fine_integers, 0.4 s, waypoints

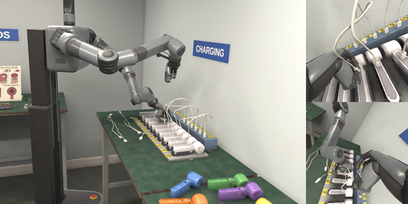R 616 -84 338, -9 -3 -100, -1 100 -3, 6, tips 17 31 108, 25 62 109, 6 44 75, -13 40 67. L 613 26 65, 12 -8 -99, -82 -57 -5, 0, tips 16 -35 107, 24 -52 109, 6 -45 63, -13 -42 57. Base. Camera 600 -1619 627, -4 97 -25, 100 5 5
61640,-8392,33842,69,-30514,436,583,1736,3070,10769,2533,6211,10906,560,4395,7513,-1310,4014,6667,61327,2605,6534,27565,-14577,2277,0,1625,-3533,10697,2440,-5230,10882,560,-4522,6292,-1349,-4213,5672,0,0,0

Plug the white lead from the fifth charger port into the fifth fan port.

61738,-8411,33820,69,-30506,435,636,1740,3025,10731,2587,6240,10891,560,4410,7479,-1324,4056,6673,61400,2465,7225,27575,-14591,2232,0,1977,-4829,10084,2340,-4072,10057,560,-4473,6359,-1338,-4217,5664,-1,0,-1
